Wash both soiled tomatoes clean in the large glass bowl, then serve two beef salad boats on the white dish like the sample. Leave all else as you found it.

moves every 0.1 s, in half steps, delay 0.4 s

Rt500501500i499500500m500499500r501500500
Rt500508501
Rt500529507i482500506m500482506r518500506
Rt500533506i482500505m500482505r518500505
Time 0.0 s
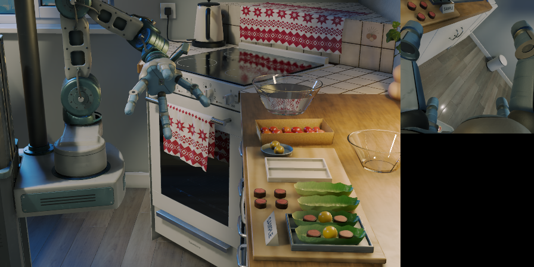C520 R481601577520540411402504480160t500407658i593500658m500593658r407500658e414545644

Rt500533504i482500505m500482505r518500505
Rt500533499i482500503m500481503r519500503
Rt500532496i484500502m500481502r519500502
Rt500530494i487500501m500481502r519500502
Rt500518495i490500500m500481501r519500501
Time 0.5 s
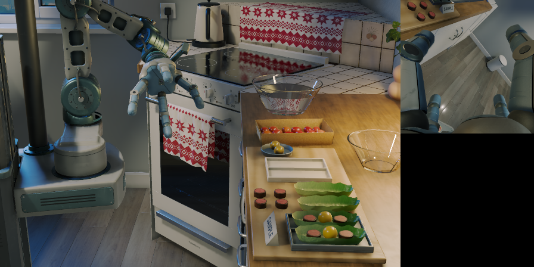C520 R481601577520540411402504480125t500435664i579500662m500579662r421500662e414545644

Rt500509497i492500500m500481500r519500500
Ri493500499m500482499r518500499
Ri494500499m500483498r518500498
Ri495500499m500487498r518500497
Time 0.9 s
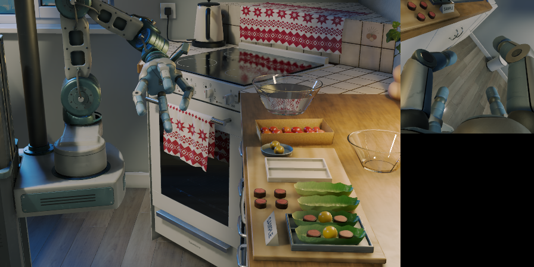C520 R481601577520540411402504480073t500469661i563500664m500561665r439500665e414545644

Ri495500499m500491498r518500496
Ri495500498m500494497r518500495 B505500500
Ri495500498m500495497r517500494 B518500500
Ri495500498m500496497r517500493 B533500500
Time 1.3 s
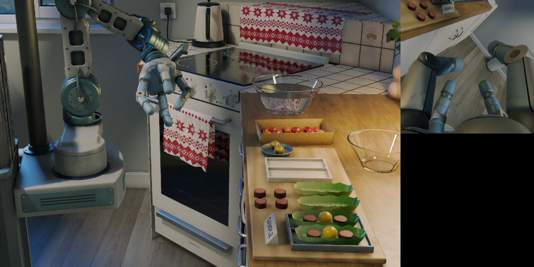C520 R481601577520540411402504480041t500478658i554500664m500538664r462500664e414545644

Ri495500498m500495497r516500492 B541500500
Ri494500498m500495497r516500492 B539500500
Ri495500498r515500491 B528500501
Ri495500498r515500490 B513500501
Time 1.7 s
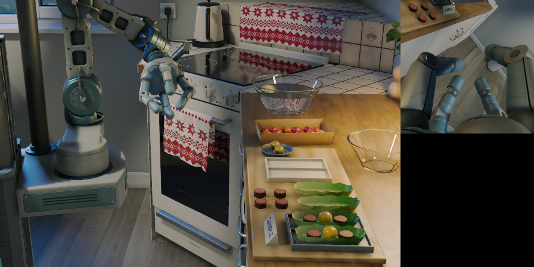C520 R484600578521540411402505480034t500478658i549500662m500531661r480500659e418545644

Ri496500498r514500489
Rr513500489
Rr513500488
Rr510500489
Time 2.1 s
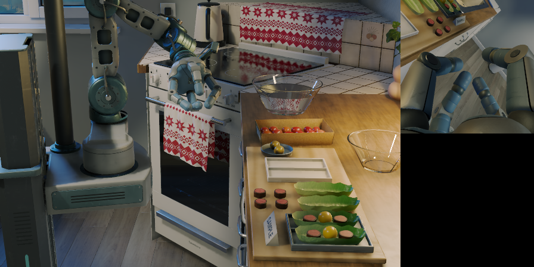C520 R502601582520540411402504480028t500478658i542500659m500525658r501500649e435545648

Rr507500491
Rr504500493
Rr503500494
Rr502500494
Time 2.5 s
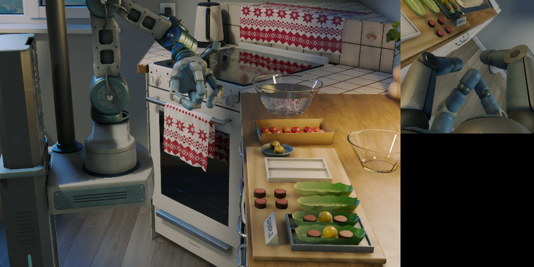C520 R501601582520540411402504479028t500478658i539500658m500525658r514500638e434545648

Rr502500495
Rr501500495
Rr501500495 E506508
Rr501500495 E520530
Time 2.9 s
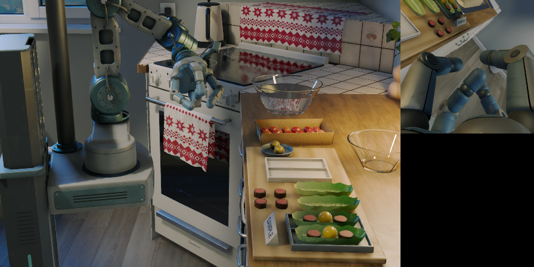C520 R501601582520540411402504479028t500478658i539500658m500525658r522500628e434545648

Rr501500495 E537555
Rr501500494 E546569
Rr501500494 E540560
Rr500500494
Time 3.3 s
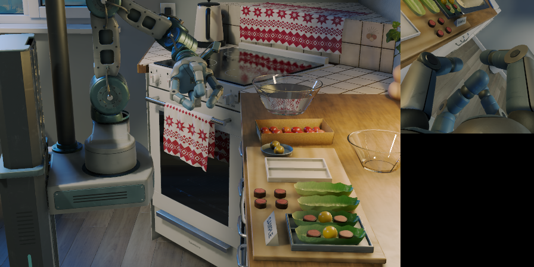C520 R501601582520540411402504479028t500478658i539500658m500525658r524500621e434545648

Rr500500494
Rr500500494
Rr500500494
Rr500500494
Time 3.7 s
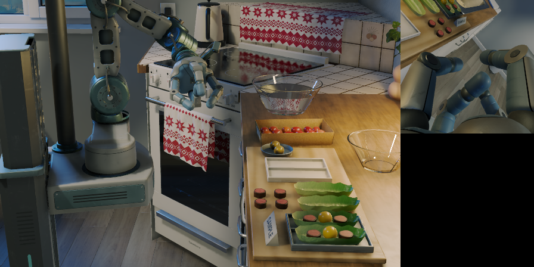C520 R501601582520540411402504479028t500478658i539500658m500525658r524500614e434545648

Rr500500494
Rr500500494
R507500508505496503500r499500494
R519504525513488508500r499500494
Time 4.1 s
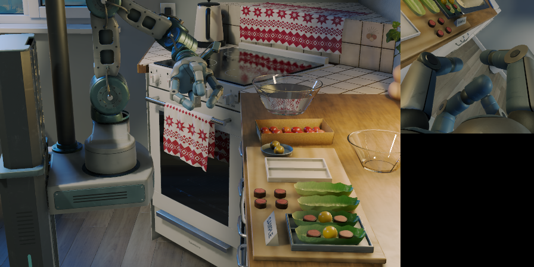C520 R501601582520540411402504479028t500478658i539500658m500525658r524500607e434545648

R529506541522482514500
R533504548524478515500
R535504547524478515500
R535506547525478517500
